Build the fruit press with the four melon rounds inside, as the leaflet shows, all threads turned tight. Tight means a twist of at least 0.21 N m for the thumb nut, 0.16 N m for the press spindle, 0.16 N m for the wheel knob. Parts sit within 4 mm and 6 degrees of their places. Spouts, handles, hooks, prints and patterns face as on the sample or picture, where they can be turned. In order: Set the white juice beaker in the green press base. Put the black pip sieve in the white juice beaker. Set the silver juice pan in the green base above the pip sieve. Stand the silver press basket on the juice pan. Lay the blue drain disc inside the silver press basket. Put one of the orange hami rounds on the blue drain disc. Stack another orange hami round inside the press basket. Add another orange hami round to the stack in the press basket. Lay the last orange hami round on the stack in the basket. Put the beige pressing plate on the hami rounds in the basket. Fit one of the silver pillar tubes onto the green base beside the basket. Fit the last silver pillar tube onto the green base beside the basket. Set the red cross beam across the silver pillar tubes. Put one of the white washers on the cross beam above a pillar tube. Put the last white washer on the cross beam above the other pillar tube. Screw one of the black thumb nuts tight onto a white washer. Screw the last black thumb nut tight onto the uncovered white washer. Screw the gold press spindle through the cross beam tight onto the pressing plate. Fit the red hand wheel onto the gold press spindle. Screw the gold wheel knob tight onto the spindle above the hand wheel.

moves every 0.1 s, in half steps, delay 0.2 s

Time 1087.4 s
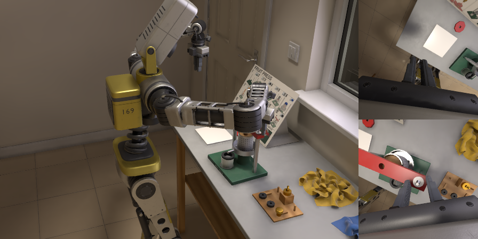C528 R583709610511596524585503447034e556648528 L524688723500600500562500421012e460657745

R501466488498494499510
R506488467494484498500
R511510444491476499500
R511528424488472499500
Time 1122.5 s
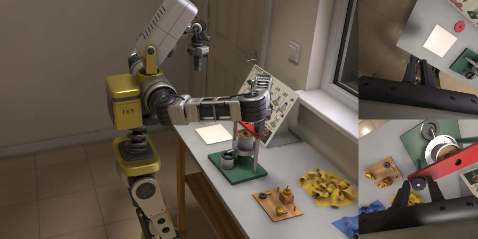C528 R583709609500600500488500599038e562646541 L524688723500600500562500421012e460657745

hold
R500500500500500500462
hold
hold
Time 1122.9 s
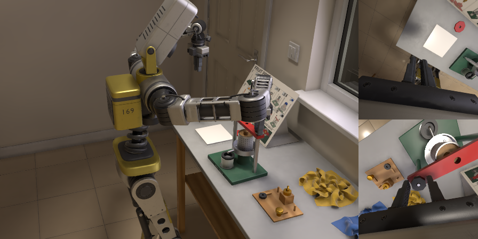C528 R583709609500600500489500599029e562646541 L524688723500600500562500421012e460657745

hold
R500500500499526502500
R500500500499570502500
R500500500499600502500e499490504
R500500500499608502500
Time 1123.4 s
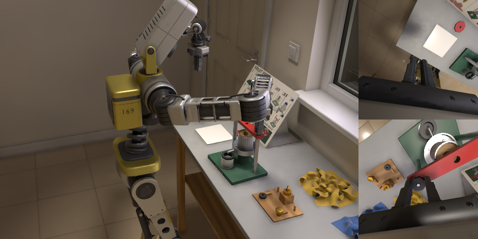C528 R583709610500600500504500600029e562646541 L524688723500600500562500421012e460657745

R501500498500610500500
R501500498500610500500e498486503
R500500497499610502500
R500500497499610502500
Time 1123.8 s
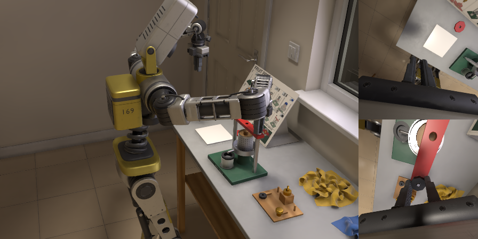C528 R583710610500600500582500557029e561643541 L524688723500600500562500421012e460657745

R498500499502610501500
R498500499502610501500e498488503
R498500499500610503500
R498500499499610502500
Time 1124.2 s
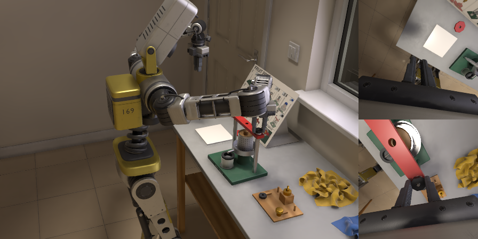C528 R583710610500600500599500488029e561641542 L524688723500600500562500421012e460657745

R498500499502610501500
R498500499502610501500e496484502
R498500499500610503500
R498500499500610503500
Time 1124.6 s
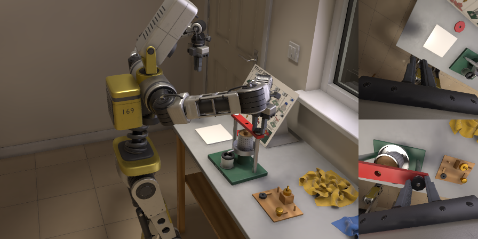C528 R583710610500600500549500413029e560638543 L524688723500600500562500421012e460657745

R498500499502602501500
R498500499502586501500
R497500500502574501500e496486505
R497500500502570501500
